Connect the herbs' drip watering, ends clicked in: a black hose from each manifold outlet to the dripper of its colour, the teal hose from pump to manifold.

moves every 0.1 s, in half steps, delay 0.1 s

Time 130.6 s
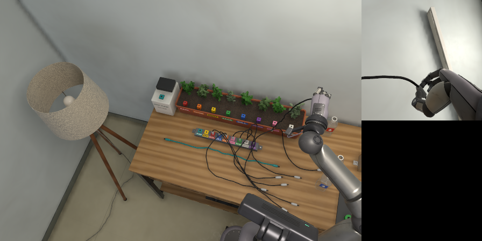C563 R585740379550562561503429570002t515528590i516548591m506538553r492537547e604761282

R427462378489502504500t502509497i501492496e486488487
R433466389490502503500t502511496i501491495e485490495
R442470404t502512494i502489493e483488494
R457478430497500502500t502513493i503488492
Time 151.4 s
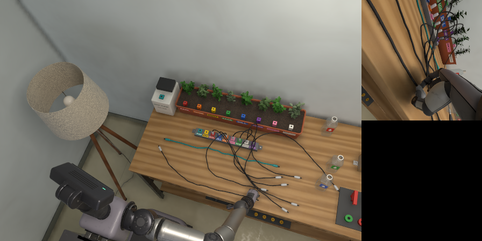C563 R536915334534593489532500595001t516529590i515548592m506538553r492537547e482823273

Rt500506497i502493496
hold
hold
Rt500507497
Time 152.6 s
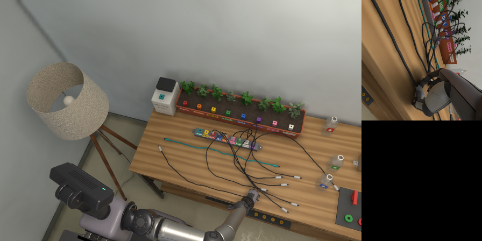C563 R536916334534593489532500595002t516528590i517548592m506538553r492537547e482823273

R498490501t500498500i500502500
R490468504t500497500i500503500
R481440507t500496500i500504500
R472410508t499493501i499509500m500499504r500498504
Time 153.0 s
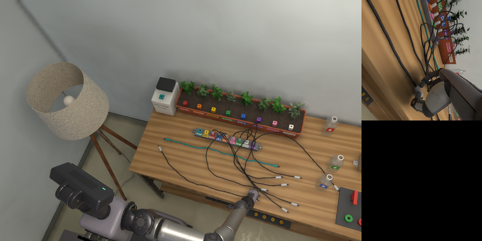C563 R536913334534593489533500595006t515525591i517551592m506538553r492537547e481824272

R467390511499500503500t499495500i498507500m500498506r500497505e474490434
R457382517500502504500m500498506r500498506
R441384527504504507500m500500505r500499505
R418406543509510511500m500501504
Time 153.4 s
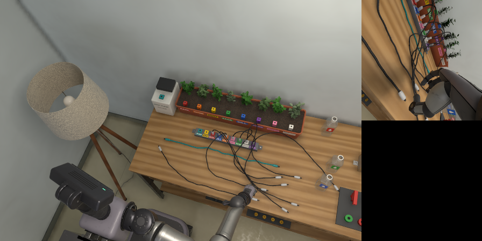C563 R530896336533594489533500594015t515520591i515558592m506535559r492534553e477823261

R399432557513514513500i499500500
R384456567515518517500r500500501
R379468570516518518500
R375472572517520520500
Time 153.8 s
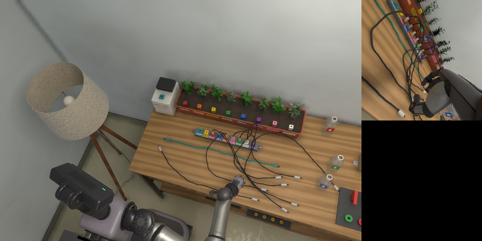C563 R514885345525597493541496591015t514520591i514558592m506537562r492534555e475823257

R375476572518520522500
R375478572518520522500
R375482572518520522500
R375490572518520522500
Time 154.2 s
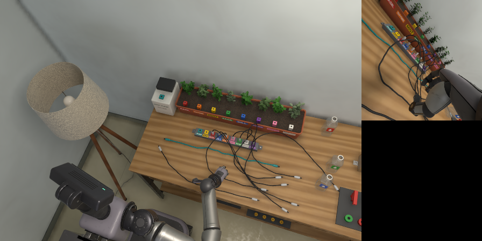C563 R493881357513599501552493585015t514520591i514558592m506537562r492534555e477823262

R376498569518522522500
R377504566519522523500
R380502564520522525500
R381482562520522525500
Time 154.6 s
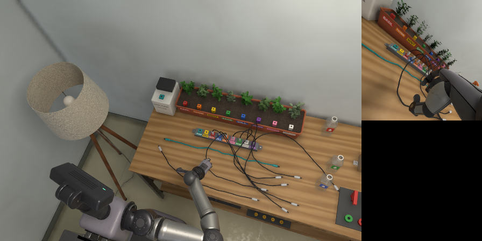C563 R472881369501599511562491578015t514520591i514558592m506537562r492534555e483821275

R382464561519522523500
R379464563520522521500
R375478565520522521500
R374504566518522522500e483498644
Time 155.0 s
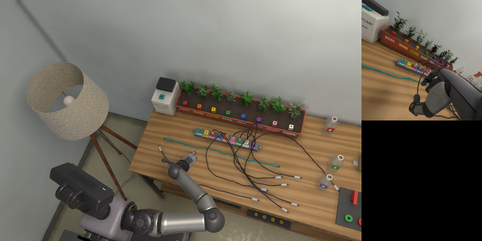C563 R453876380490597522573492568015t514520591i514558592m506537562r492534555e485817294

R377528564519520523500
R383556558519520523500
R391576553519520523500
R397590549518520522500
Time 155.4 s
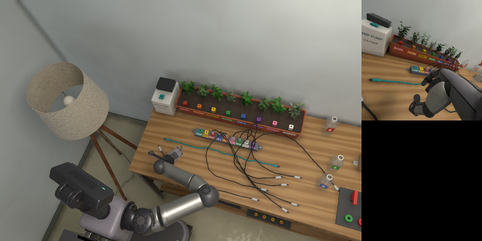C563 R433882391482592534581495558015t514520591i514558592m506537562r492534555e481818318

R401594549518520522500e430584597
R408588549516518518500e428582582
R419580547514514515500e429576565
R440572539e439562547
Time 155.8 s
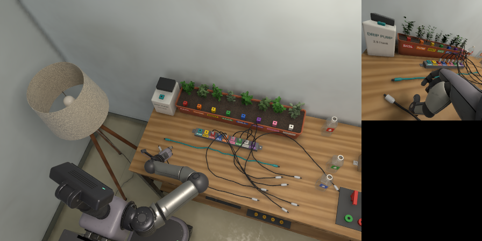C563 R417897400476586545587499549015t514520591i514558592m506537562r492534555e470830335

R462566530505504504500
R482548516
R493526507
R497510502
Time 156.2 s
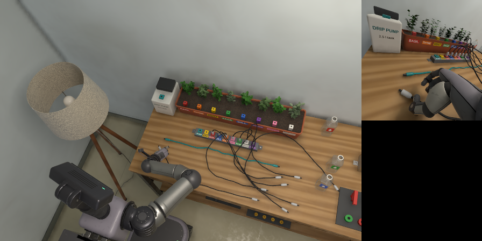C563 R411907405475584548589501546015t514520591i514558592m506537562r492534555e462839342

hold
hold
hold
R492514510t499502500i500498499
R486528520t500507498i501493497m500500499r500500499
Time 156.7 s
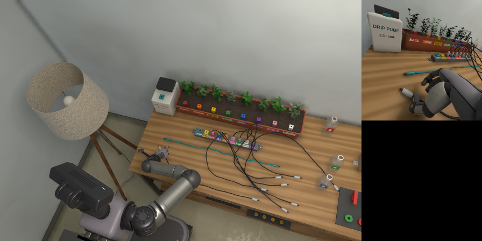C563 R411908406474584548589501546015t514520591i514558592m506537562r492534555e461840342

R481538526t500502499i501498499m500500501r499500500
R481540526t501507498i501494498m500500499r500500499
R485536518502500499500t500500501i499501501m500500501r500500501
R492530510t500502500i500496500m500500499r501500500
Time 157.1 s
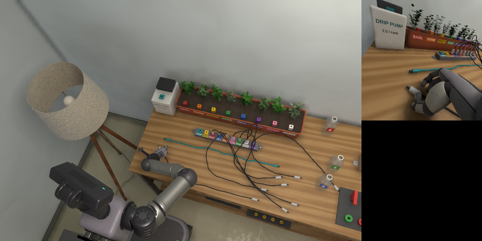C563 R408914410475584548589500546007t515525589i515553590m506537562r491534555e457843345

R497520502t500498501i500503501m500500501r500500501
Ri500502501
Rt500498501
hold
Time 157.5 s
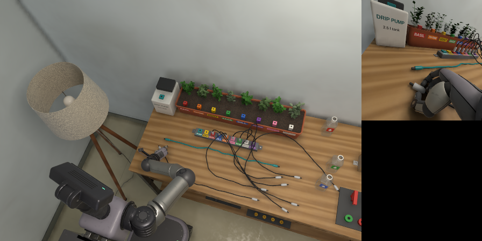C563 R408917411475584549589500546008t515525590i515555591m506536562r492534555e454845345

hold
Ri500500501
R498498501t500504500i500495500
hold
Rt500504500i500495500
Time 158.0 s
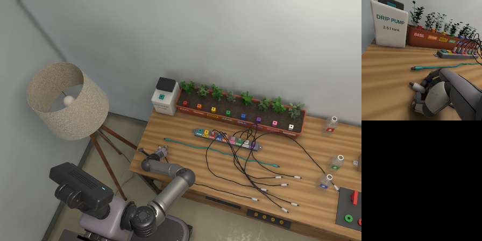C563 R408917410475584549589500546008t515525590i515554592m506536562r492534556e454845345

R498494501i501495500
R500470500498498497500t500500499i501497499
R506444501495496491500t501507496i502491495m500500498r500500498
R515430505488490481500t502514493i503487492m500500497
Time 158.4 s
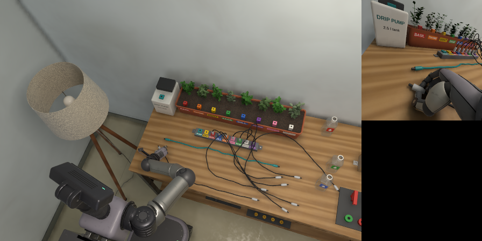C563 R408916411475584548589500546003t515527591i515550592m506536562r492534556e455844346

R521432508482484471500t501509496i501491495r500500497e513446510
R525436510481480465500t500506497i501494497m500500497
R525440510479480461500m500500497r500500498
R527442509479480461500r500500498
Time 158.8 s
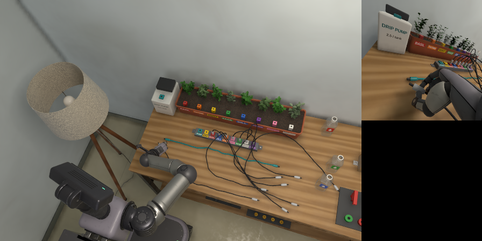C563 R411905412483590540584492553002t515528590i515548591m506537559r492534553e457836347

R525444510477480463500m500500497r500500498
R527444509477480463500
R527446509476480461500t501507498m500500497r500500498
R528446511478480460500
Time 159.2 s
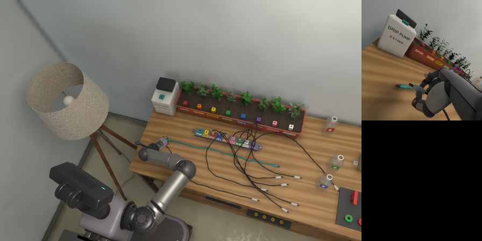C563 R417896413500596527574482564002t514528590i515548591m506537556r492534551e457826350

R528448511479480461500
R528450511477480463500m500501499r500501498e494460506
R531452512477480463500
R533456512477480463500
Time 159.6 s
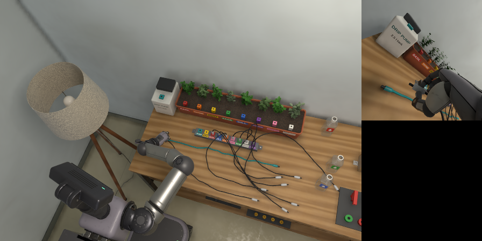C563 R422887414519597515562476575002t514528590i515548591m506537554r492534549e456818351

R536462513479480461500
R539466514479480461500m500500499r500501499
R542470514479480461500
R547476516479478461500
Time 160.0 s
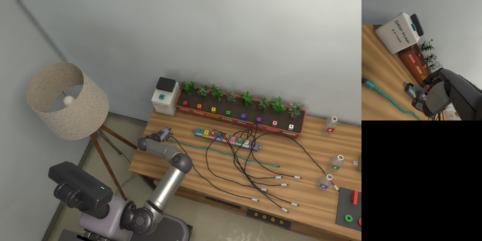C563 R429881416539592506547475585003t514528590i515548591m506538553r492535547e454812352

R553482517479478461500
R558492518477480463500
R562498521479480461500
R569510524479480461500e497502499
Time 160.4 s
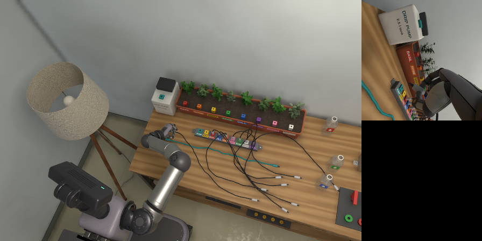C563 R438877419557582501531478593003t514528590i515548591m506538552r492536547e453807352

R577520526479480461500e500514500
R585532528477480463500
R593538530477480463500
R596546530479480461500
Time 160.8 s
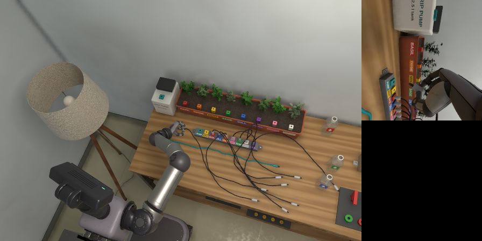C563 R452880423574567498516485598003t514528590i515548591m506538552r492536547e453809352

R598550529479480461500t501508496i501493496r500501500
R592554528482482467500t502510495i502491495
R585556523486484473500t502512494i502490494
R570554518490490483500t502513493i503489493
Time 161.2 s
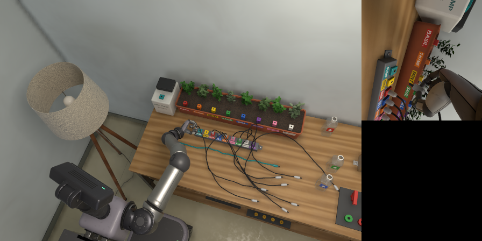C563 R468888428587550500503496600002t515528590i515548591m506538552r492536547e452815354

R554550511495494491500t502514492i502487492
R532534506t502515492
R515518502
Rt501510495i502490495
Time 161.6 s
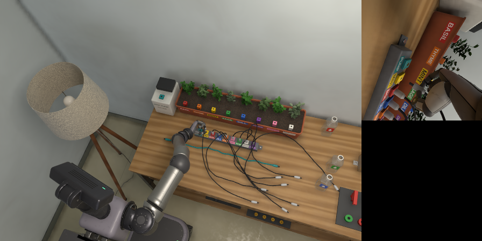C563 R479896431590544502498500600002t515528590i516548591m506538552r492537547e451823354

Rt500506497i500494497
hold
Ri498494497
hold
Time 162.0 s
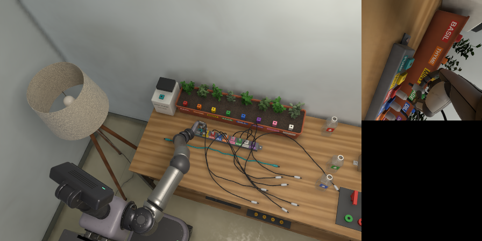C563 R480897431590544502498500600002t515528590i516548591m506538552r492537547e451824354

hold
hold
hold
hold
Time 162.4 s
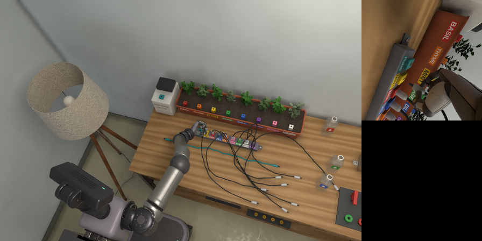C563 R480897431590544502498500600002t515528590i515548591m506538552r492537547e451824354

R498496497
hold
hold
R497498499
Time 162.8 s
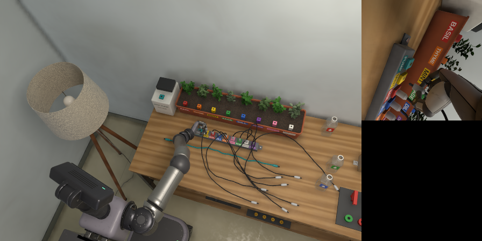C563 R480897431590544502498500600002t515528590i515548591m506538552r492537547e451823354

hold
hold
R496512500502500503500
R496524500504500507500
R496528500504500507500
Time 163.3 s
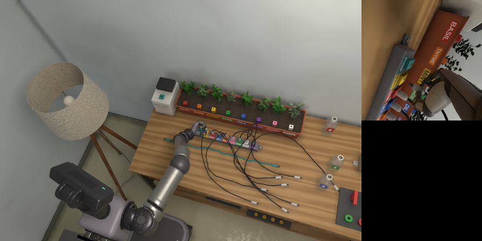C563 R479898431589545502498500600002t515528590i515548591m506538552r492537547e451824354

R497522499
R497514499
R499510498
R499510498i501493496
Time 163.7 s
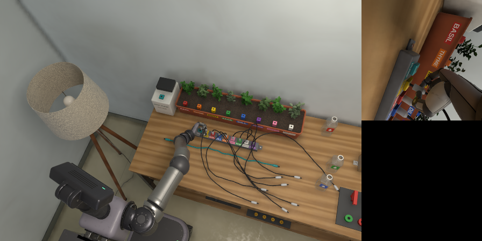C563 R479902431588547503498498600002t514528590i515548591m506538552r492537547e450827354

R499510498t502508496i502492495
Rt502510495i502490494
Rt502512495i502489494
Rt503513494i502488493
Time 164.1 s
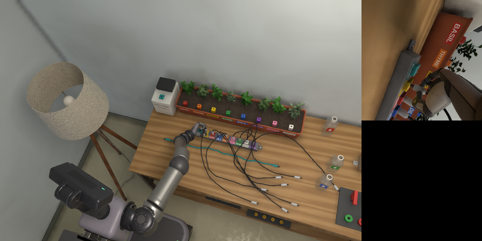C563 R479902431588547503498498600002t514528589i516548591m506538552r492537547e449828354

Rt503515493i502487492
Ri501486491
hold
R498508497t504516491i502484490
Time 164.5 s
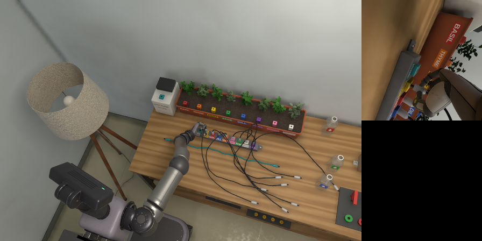C563 R479902431588547503498497600002t513529590i516548591m506538552r492537547e449828354

R500512496t505518489i503483488
R500516493t505519489i503482488
R501520490
R503522489
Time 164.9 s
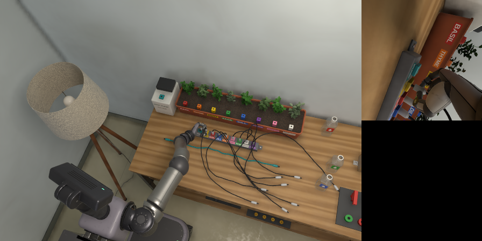C563 R479903431588546503498497600001t513529590i515548591m506538552r492537547e449828354

R503524489
R501526490
hold
hold
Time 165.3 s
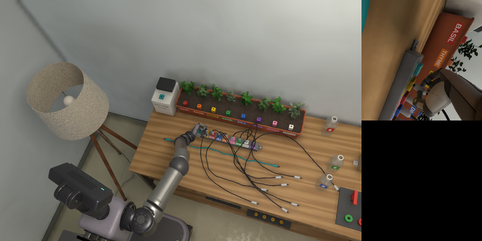C563 R480904430589546503498496600001t513530589i515549591m506538552r492537547e449829354

R500524493
hold
hold
hold
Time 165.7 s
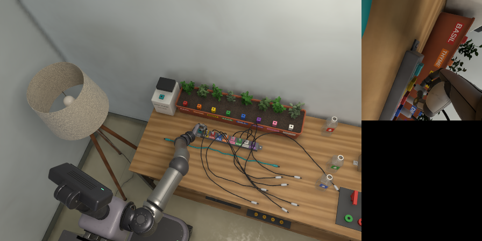C563 R480904430589546503498496600001t513530589i515549591m506538552r492537547e449829354

R499514494t503512494i503486492e505508497
R498506497t501503499i501496499
R499498498t500499500i500501500
R500492500t501497500i500502500
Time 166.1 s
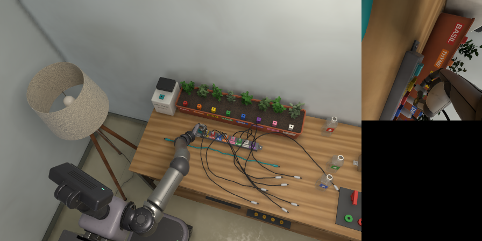C563 R479904430588547503498497600002t512529589i515550592m506538552r492537547e450829354

R500484500498500497500t501496500i500503499
R498476501t500496501
R498474501497500495500t500497500
R498474501497500495500
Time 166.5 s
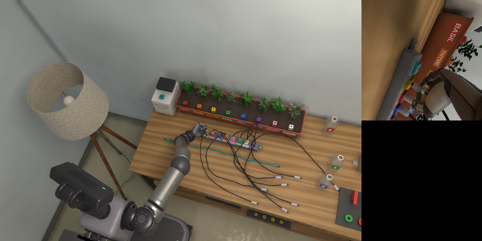C563 R480902430589546503498498600007t513525589i515553591m506538552r492537547e450827354

R498482501t501500500i499502500m500499504r500499504
R497488499t501500501m500499505r500497505
Rm500500505r500498505
Rm500500505r500499504
